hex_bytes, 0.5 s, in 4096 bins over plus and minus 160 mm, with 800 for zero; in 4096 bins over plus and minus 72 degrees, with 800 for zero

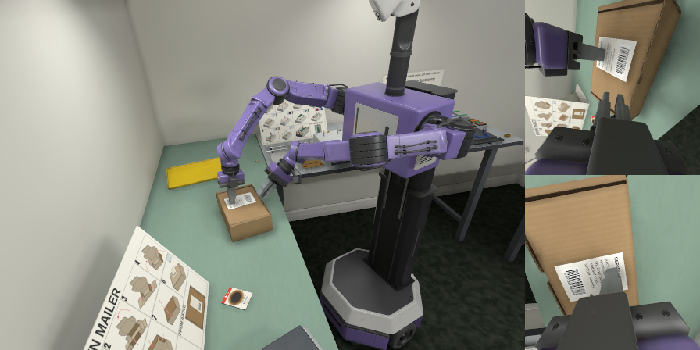R -171 666 938, -8 99 -10, -93 -11 -35, 0. L -47 629 918, -70 67 -26, 63 74 23, 12. Base. Camera 1555, -4 51 86, 100 7 0

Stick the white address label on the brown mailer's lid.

7F166887A800800800FFF2896447D85DD7FF7FADE6800800800
